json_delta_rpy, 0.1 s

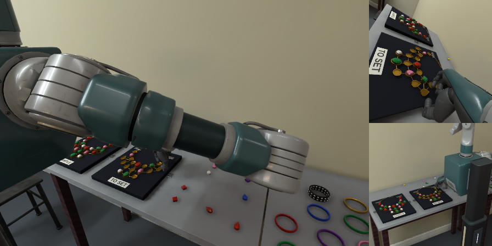R 404 -56 42, 3 4 -100, 57 82 5, 17, tips 17 24 107, 17 68 107, 6 44 74, -10 40 66, -21 39 60. Base. Camera -107 -435 491, 82 43 -39, 45 -89 -3

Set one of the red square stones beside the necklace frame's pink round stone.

{"arm": {"position": {"x": -6.5, "y": -25.0, "z": -6.2}, "rotation": {"roll": -0.8, "pitch": 0.5, "yaw": 0.4}}}
